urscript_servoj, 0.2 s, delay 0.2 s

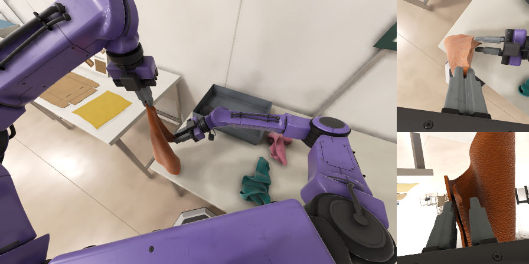R joints 76 49 87 109 -40 -37 -54, 461 14 987, 0 89 -45, -100 1 0, 21. L joints 111 29 103 96 -20 -138 -66, 453 72 1218, 8 -1 -100, -18 -98 0, 3. Torso joints 783. Base. Head -11 54. Camera 122 -14 1489, 57 -12 -81, -20 -98 0
servoj([1.3316, 0.8525, 1.5115, 1.8956, -0.6931, -0.6432, -0.9363]) # right
rq_move(197) # right
servoj([1.9348, 0.5090, 1.7997, 1.6727, -0.3511, -2.4150, -1.1580]) # left
rq_move(247) # left
set_torso([0.783])
set_base([0.000, 0.000, 0.0000])
set_head([-0.2006, 0.9493])

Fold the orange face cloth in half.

servoj([1.3289, 0.8384, 1.5061, 1.8879, -0.6995, -0.6328, -0.9377]) # right
servoj([1.9345, 0.5088, 1.8005, 1.6726, -0.3504, -2.4156, -1.1601]) # left
rq_move(253) # left
set_base([0.000, 0.000, -0.0006])
set_head([-0.1987, 0.9488])
